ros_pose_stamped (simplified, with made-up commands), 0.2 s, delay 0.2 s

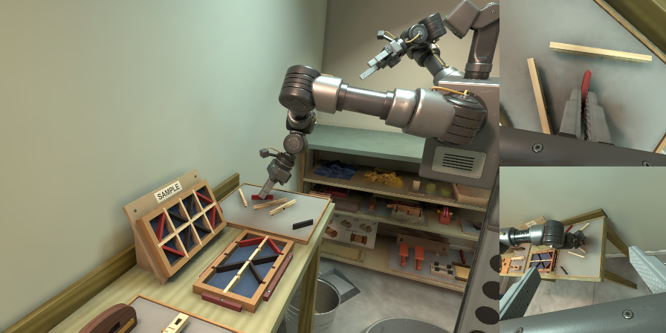R 392 -109 452, 56 60 -58, 42 -80 -42, 110. L 592 267 38, 39 32 -86, 63 -78 0, 6. Camera 32 1214 509, 52 -79 -32, -83 -55 2
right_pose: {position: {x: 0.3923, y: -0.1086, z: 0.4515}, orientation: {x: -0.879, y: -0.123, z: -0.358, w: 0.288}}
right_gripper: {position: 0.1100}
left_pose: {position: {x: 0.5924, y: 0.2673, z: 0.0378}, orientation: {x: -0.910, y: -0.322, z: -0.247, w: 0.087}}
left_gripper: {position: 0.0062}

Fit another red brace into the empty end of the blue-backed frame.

right_pose: {position: {x: 0.3918, y: -0.1085, z: 0.4516}, orientation: {x: -0.879, y: -0.123, z: -0.359, w: 0.288}}
left_pose: {position: {x: 0.5808, y: 0.2892, z: 0.0720}, orientation: {x: -0.907, y: -0.331, z: -0.243, w: 0.092}}
left_gripper: {position: 0.0002}
